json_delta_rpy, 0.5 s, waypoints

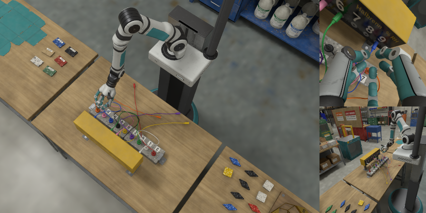R 537 -178 231, 69 2 -72, -19 -96 -20, 27, tips 0 -22 147, 21 -7 147, 13 18 146, -13 18 147, -21 -7 147. Base. Camera 1022 525 1965, -37 -22 -90, -61 79 6

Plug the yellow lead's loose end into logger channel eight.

{"arm": {"position": {"x": -84.7, "y": 110.4, "z": -15.5}, "rotation": {"roll": 0.6, "pitch": 0.1, "yaw": 29.3}, "grip": 0.18, "thumb": {"thumb_x": 0.0, "thumb_y": 0.2, "thumb_z": -0.4}, "index": {"index_x": 0.1, "index_y": 0.1, "index_z": 0.0}, "middle": {"middle_x": 0.3, "middle_y": 0.5, "middle_z": 0.7}, "ring": {"ring_x": -0.4, "ring_y": -0.2, "ring_z": 0.7}, "little": {"little_x": -0.1, "little_y": -0.3, "little_z": 0.6}}}
